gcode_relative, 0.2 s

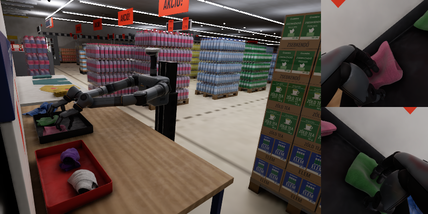R 834 -84 41, 20 0 -98, 98 3 20, 40, tips 17 18 123, 26 75 125, 6 75 124, -15 75 121. L 826 145 41, 20 1 -98, -98 -2 -20, 38, tips 17 -20 124, 26 -74 125, 6 -75 125, -15 -75 121. Base. Camera 1008 1384 537, -58 -76 -29, -80 60 4

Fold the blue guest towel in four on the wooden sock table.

T1 G91 G1 X-3.6 Y0.0 Z9.2 A0.0 B-0.6 C0.0 S43.6
T1 M100 (thumb) 0.1 -1.1 -0.1
T1 M100 (index) -0.4 1.6 0.0
T1 M100 (middle) 0.0 1.6 0.0
T1 M100 (ring) 0.3 1.6 0.0
T2 G91 G1 X-3.6 Y-0.4 Z8.7 A-0.1 B-0.8 C0.0 S42.2
T2 M100 (thumb) 0.1 1.5 0.0
T2 M100 (index) -0.3 -1.6 0.0
T2 M100 (middle) 0.0 -1.4 0.0
T2 M100 (ring) -0.1 -1.5 0.0
